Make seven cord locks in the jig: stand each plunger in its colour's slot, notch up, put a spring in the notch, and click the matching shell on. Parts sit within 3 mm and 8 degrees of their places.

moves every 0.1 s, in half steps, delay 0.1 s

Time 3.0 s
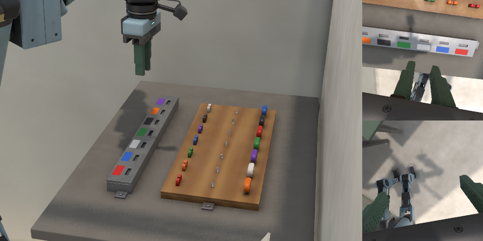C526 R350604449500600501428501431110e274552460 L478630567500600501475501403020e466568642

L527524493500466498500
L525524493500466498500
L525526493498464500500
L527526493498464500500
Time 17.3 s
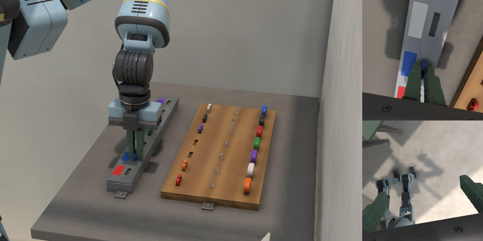C526 R350604449500600501428501431110e274552460 L473674551499600500598501480009e480568608

hold
hold
L500498500
L500486500
L504472500
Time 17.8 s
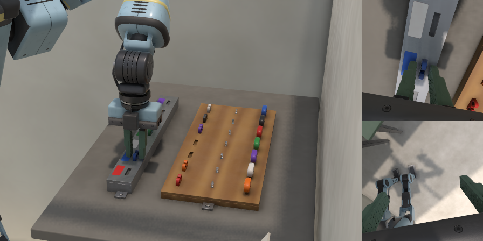C526 R350604449500600501428501431110e274552460 L473674551499600500598501480020e479568609

L522472496
L545480490
L567490485
L579498482
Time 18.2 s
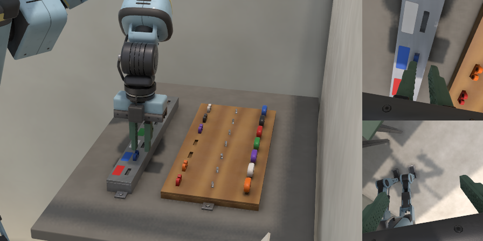C526 R350604449500600501428501431110e274552460 L482668549499600500598501480020e479568611

L581502482
L579502484
L565506488
L547510489
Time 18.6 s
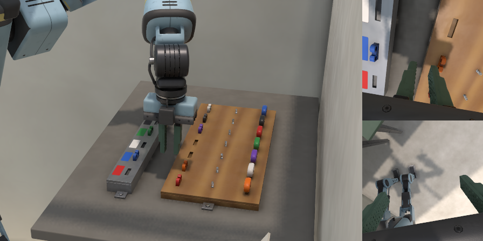C526 R350604449500600501428501431110e274552460 L497669545499600500598501480020e482572608

L525514493
L508514497
L500510500
L500506502
